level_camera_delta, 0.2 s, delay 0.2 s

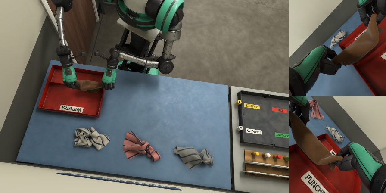R -347 1132 500, 3 99 -14, 20 -14 -97, 0, tips 14 43 123, 18 58 126, 4 56 125, -12 50 122, -28 52 110. L -160 1139 506, -4 99 -14, 28 15 95, 0, tips 17 -45 122, 21 -62 125, 4 -57 124, -13 -54 122, -28 -56 109. Base. Camera 2083, 6 93 36, 100 -7 0

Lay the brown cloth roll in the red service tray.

R501499500500500500500t505525488i501482493m501493497r500501500l500500500 L501499500500500500500t502478489i499518493m501507497r500500500l500500500 B500492482
